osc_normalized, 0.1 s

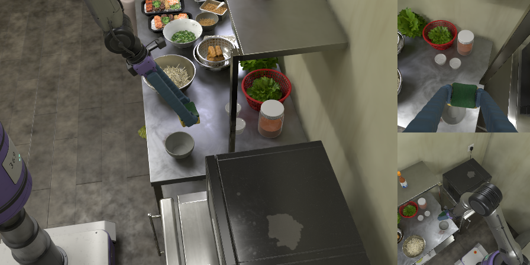R 712 115 267, 41 6 -91, 17 -99 1, 68. Camera 653 -907 1402, 6 63 -78, 99 -14 -4

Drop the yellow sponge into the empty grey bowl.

[-0.030, 0.038, -0.145, 0.000, 0.000, 0.000, 0.30]
